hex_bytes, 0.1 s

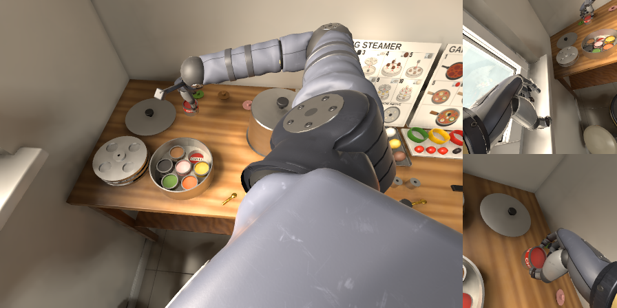R -147 534 543, 8 99 6, -57 -1 82, 31, tips 15 15 124, 15 78 125, 7 44 64, -10 41 57, -21 41 52. L -452 274 -77, 0 100 0, 28 0 -96, 40, tips 15 -9 124, 15 -84 126, 6 -44 74, -10 -40 66, -21 -39 59. Base. Head -56 58. Camera 1529, 0 85 53, 100 0 0

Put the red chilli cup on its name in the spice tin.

8927127EF7E97FA77CD4C800800800800800800800800800800800800800800800800800800800800800966800800800800800800800800800800800800800800800800800800800800
